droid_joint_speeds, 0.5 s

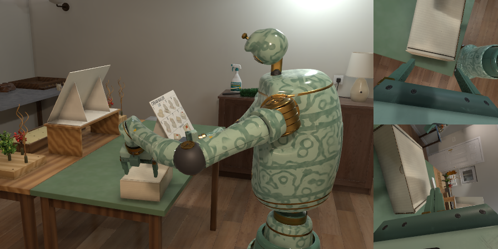R joints 38 41 -68 130 -10 -70 5, 496 -82 149, 92 33 -20, 21 1 98, 0. L joints 78 40 -69 88 119 -91 -20, 556 148 131, 1 -45 -90, -100 0 -1, 99. Torso joints 269. Base. Camera 168 1363 646, 17 -95 -25, -98 -18 2

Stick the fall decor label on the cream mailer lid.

[0.15, -0.38, -0.06, -0.27, 0.08, -0.10, -0.07, 1.00, 0.00, 0.00, 0.00, 0.00, 0.00, 0.00, 0.00, 0.10, 0.000, 0.000, 0.000, 0.000]
